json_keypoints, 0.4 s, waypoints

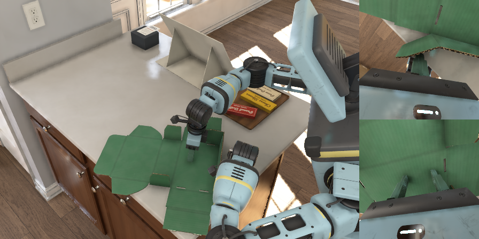R 547 3 16, 10 2 -99, 17 -99 0, 60. L 356 153 22, 9 1 -100, 19 -98 0, 0. Base. Camera 283 851 969, 26 -70 -66, -94 -34 0
{"right": {"points": [534.3, 0.4, 135.1, 539.8, 41.8, 15.8, 553.5, -36.6, 15.7]}, "left": {"points": [345.3, 151.2, 141.4, 358.0, 143.1, 21.9, 354.3, 162.8, 21.9]}, "base": [0.0, 0.0, 0.000]}

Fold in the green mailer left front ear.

{"right": {"points": [534.0, 0.0, 126.2, 538.9, 41.5, 6.8, 552.6, -36.9, 6.7]}, "left": {"points": [347.2, 178.1, 139.9, 373.0, 164.2, 22.2, 367.7, 198.8, 22.2]}, "base": [-0.1, -0.1, 0.000]}
